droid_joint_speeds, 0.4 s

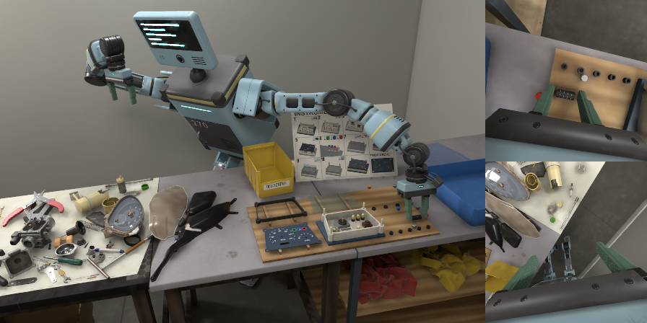R joints 149 40 -71 108 -57 115 -100, 393 -179 376, 0 0 -100, 0 -100 0, 110. L joints 61 105 -101 45 -8 49 -45, 109 899 29, 19 18 -97, 70 -71 0, 44. Torso joints 326. Base. Camera 1243 1065 792, -70 -55 -46, -59 81 -7

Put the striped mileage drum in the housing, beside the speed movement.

[0.00, 0.00, 0.00, 0.00, 0.00, 0.00, 0.00, 0.00, 0.00, 0.00, 0.00, 0.00, 0.00, 0.00, 0.00, 1.00, 0.000, 0.000, 0.000, 0.000]
